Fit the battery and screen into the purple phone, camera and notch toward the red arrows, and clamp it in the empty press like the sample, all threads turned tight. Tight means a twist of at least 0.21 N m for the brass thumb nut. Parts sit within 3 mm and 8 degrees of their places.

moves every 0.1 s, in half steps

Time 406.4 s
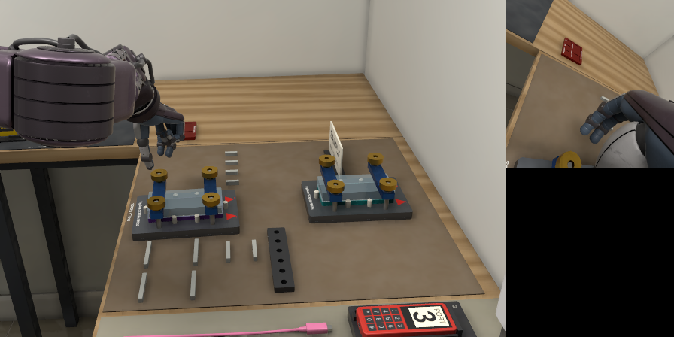C529 R457612465500600500538500593035t512516604i520563605m505563605r492534556l482533550e453551378

R499498497500460500500
R499500497500458500500
R499502497500458500500
R499502497500458500500
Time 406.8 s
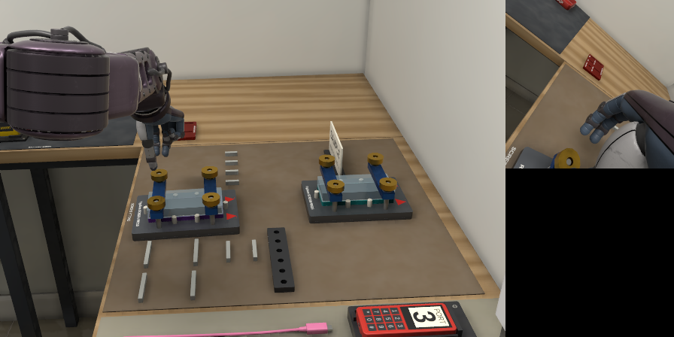C529 R457612464500600500512500599035t512516604i520563605m505563605r492534556l482533550e453549377

R499504497500458500500
R499504497500458500500e505498509
R499506497500456500500
R499508497500456500500
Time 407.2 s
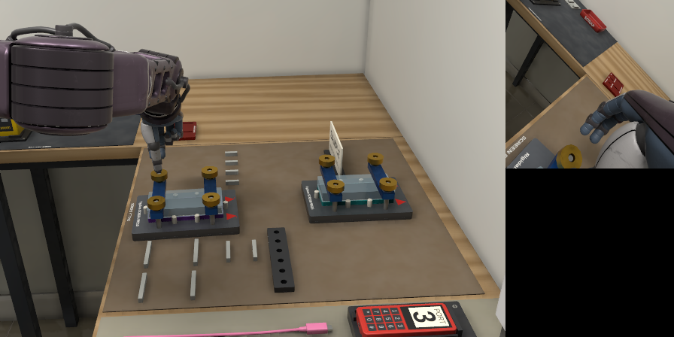C529 R457613463500600500481500598035t512516604i520563605m505563605r492534556l482533550e454549379

R498512499500458500500
R498514499500462500500
R498510499501474498500
hold
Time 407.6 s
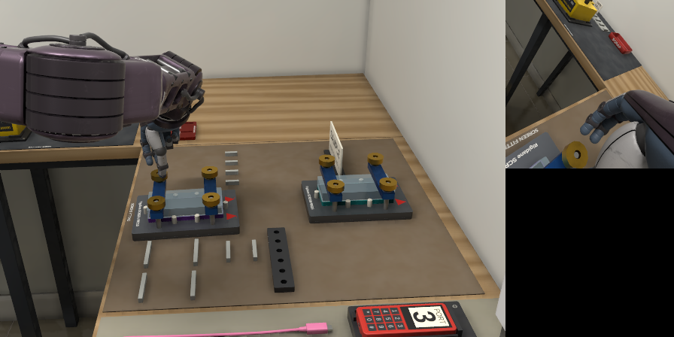C529 R457616462500600500457500591035t512516604i520563605m505563605r492534556l482533550e455552381

hold
hold
R497512501
R498522504499502502500t500504500i500495500m500495500
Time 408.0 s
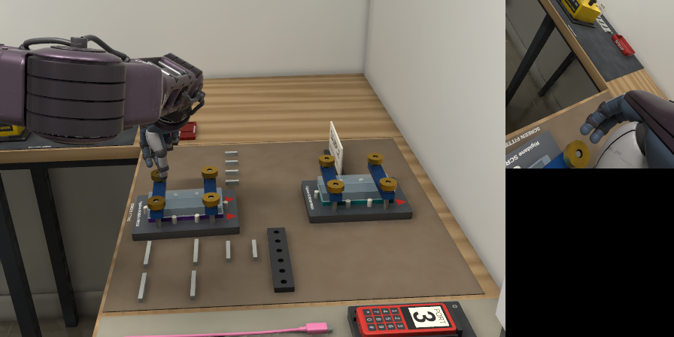C529 R457617462500600500456500590034t512516604i520563605m505563605r492534556l482533550e455552381

R498520504
R499508502t500504500i500495500m500495500
Rt500504500i500495500m501495500
Rt500504500i500495500m501495500
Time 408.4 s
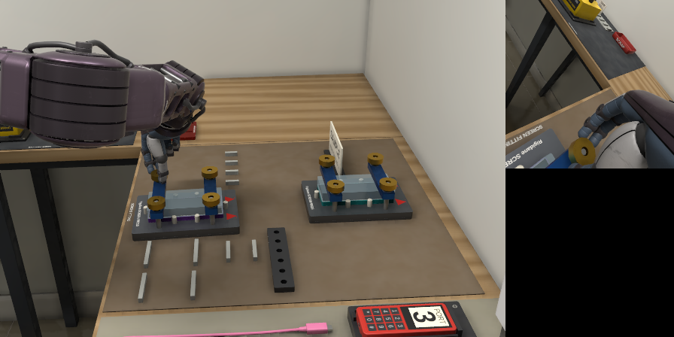C529 R457619463499600500457500590025t513520604i520557605m505558606r492534556l482533550e456554382

R497500501t500504500i500495500m500499500
Rt500502500i500501500
Rt501511497i499494498m499493497r500500499l500500499
Rt502523492i498488496m500486494r500500497l500500498
Rt504530487i497483494m499482492
R499498502498502499500t503529487l501500498
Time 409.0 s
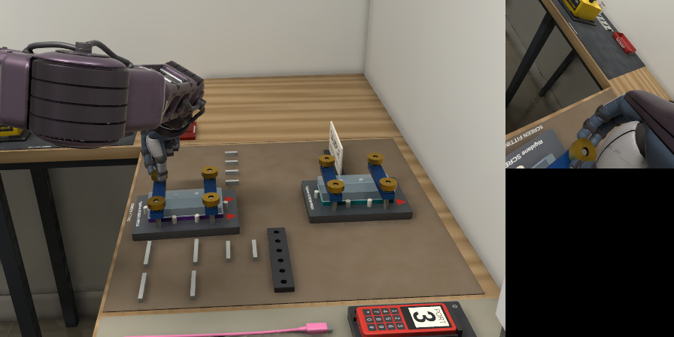C529 R457619463499600500457500590018t513524604i520554605m505556605r492534553l482533548e456554382

R499498502498518499500t503529487r500500498l501501498e497488496
R499498502501538498500i498484494m501483492r500500498
R501498503501550498500t504529487r500500498l500500498
R502500501500554500500
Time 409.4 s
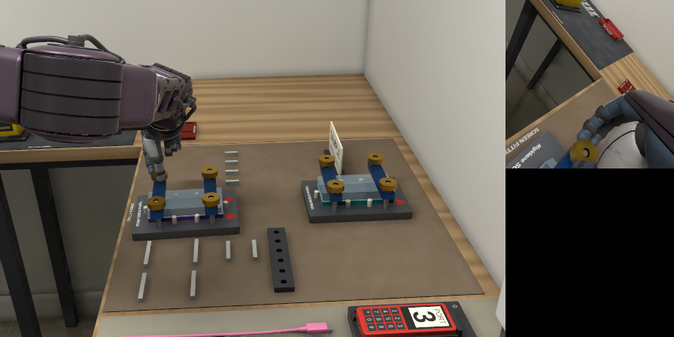C529 R457619462500600500475500597018t509524604i520553605m506557605r492534551l483534546e455551380

R502500501500554500500t507530487i498486495m498481492r500500498l500500498
R502500501500556500500
R504498502500556500500t512529487r500500498l500501498
R504498502500556500500
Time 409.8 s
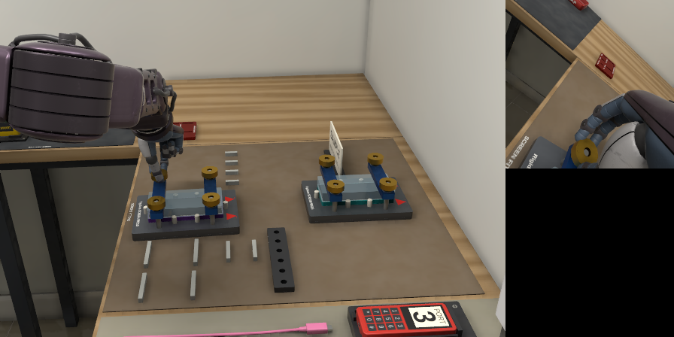C529 R456619463499600500505501600016t505525603i522551605m505557606r492534549l482534544e453551378

R504498502500554500500t515529487r500501498
R504498502501552498500t517528487i495488495m500480491l500501499
R505498503501538498500t519528487
Rt522529487i495489495m499479490r499501499
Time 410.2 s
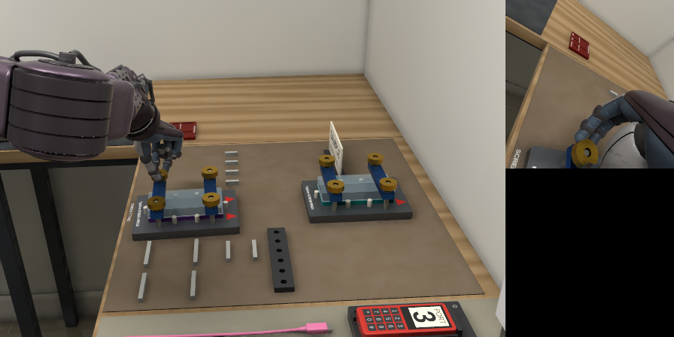C529 R457619463500600500539500592015t502526602i522552605m507556606r492534547l482535543e453555377

Ri496485494
hold
Rt522530486r500501500
Rt512516495i497492497m498490496
Rt499500500i499500500m500500501r500499500
Rt499498500i500502500m500502500r500499500
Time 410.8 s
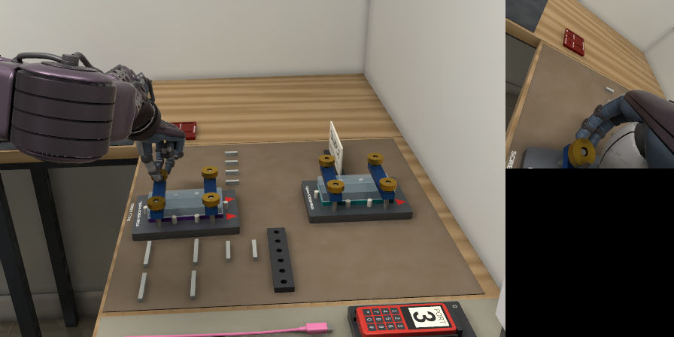C529 R457619463500600500541500591018t503524603i521553605m506556606r492535547l482535543e453555377

Rt500496500i500504500m501504500
Rt504489500i500510500m500510499r500500501l500500501
Rt508489501i499511500m499509499r500499503l501497503
Rt507494501i498507500m499504499r500499506l500499504
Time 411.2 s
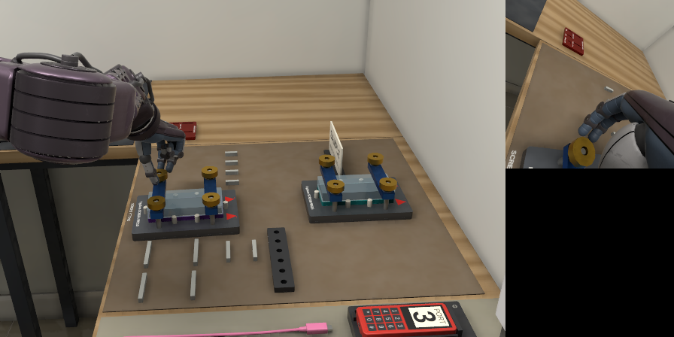C529 R457619463500600500541500591036t506515603i521562605m507565605r492534548l482534544e453555377

Rt505499501m499499500l501498504
Rt503501501i499499500l500500504
Rr500500502
Rr500500502
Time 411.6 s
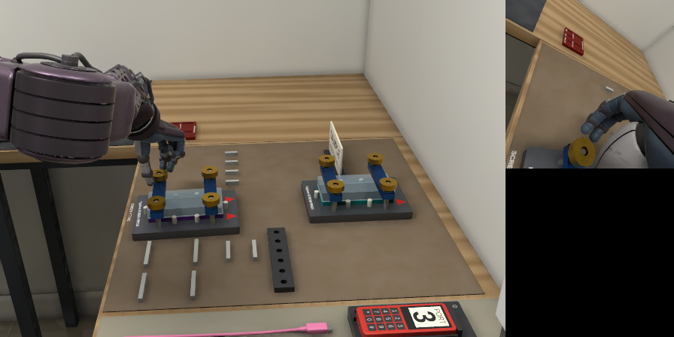C529 R457619463500600500541500591037t512514605i520564605m506564605r492534554l482533549e453555377

Rl500500501
Rt501500500
R499498502t501502500m499499500r500500501
R502484501500498500500t501501500i500499500
R510470502498496499500t500501500m500499500
R533466504498486499500e499468502
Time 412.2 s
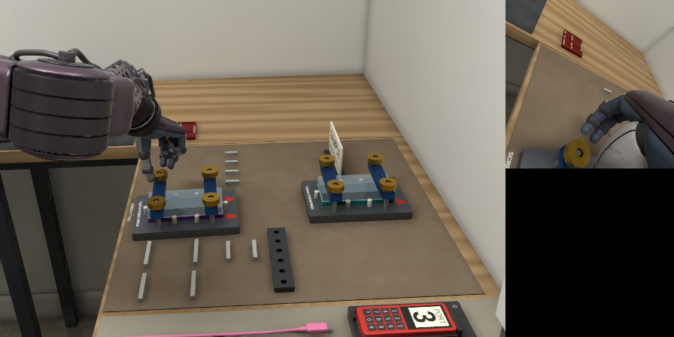C529 R458616463500600500540500592035t513515605i520563605m505563605r492533555l482533550e453554377

R557474507498476499500e503462508
R575488509500468500500
R582500509500466500500
R573510510500472500500
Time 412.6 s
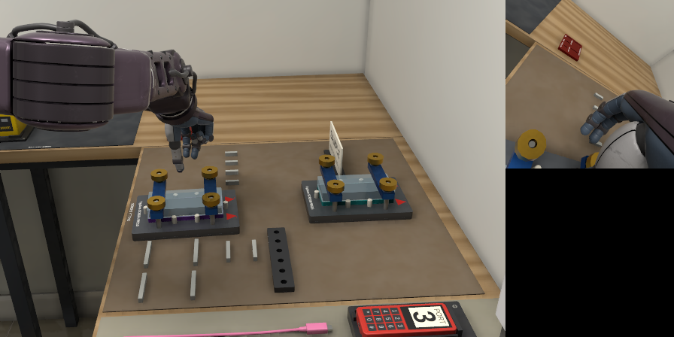C529 R469613464499600499526501597035t513515605i520563605m506563605r492533555l482533550e454548380

R554512507501478498500
R527510504
R509506500501494498500
hold
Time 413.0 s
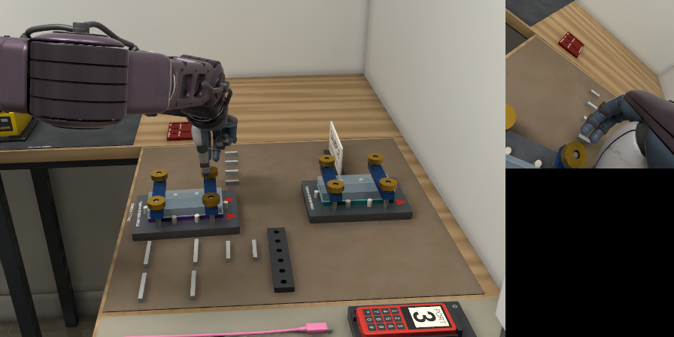C529 R478615465500600500513500599035t513515605i520563605m506563605r492533555l482533550e456549383

R497498501
hold
R496502503
R495510502500498500500
R495516502
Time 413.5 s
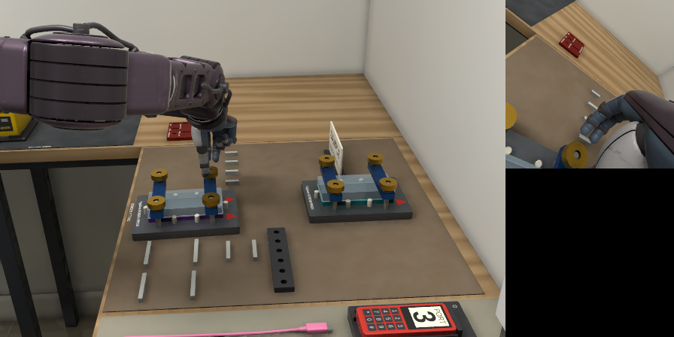C529 R478616465500600500512500599035t513515605i520563605m506563605r492533555l482533550e456550383

R497518501
R497514501
hold
hold
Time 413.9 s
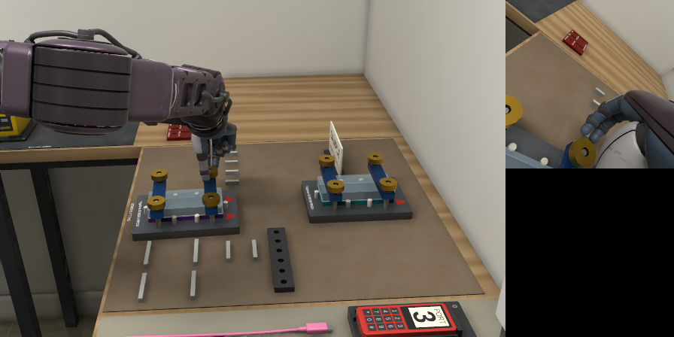C529 R478619465500600500512500599035t513515605i520563605m506563605r492533555l482533550e456551383

hold
Rt500505500i500495500m500495500
hold
Rt500505500i500495500m500495500
Rt500505500i500495500m500495500
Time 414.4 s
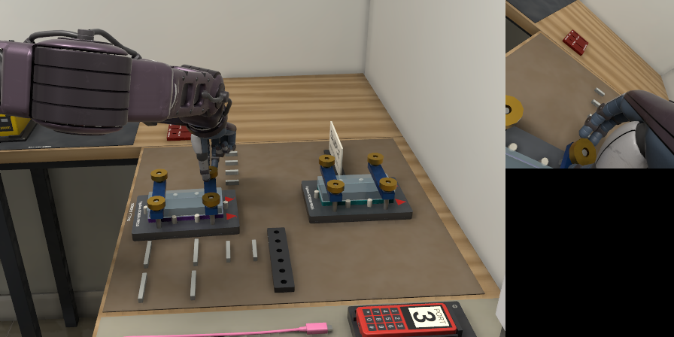C529 R478619465500600500512500599026t513520605i520558605m506559606r492533555l482533550e456551383

Rt500505500i500495500m500499500
Rt500501500i500495500
Rt501507498i500497499m500495498
Rt502520494i499492497m499489496r500500498l501500499
Rt502524491i498490496m499487495l501500498
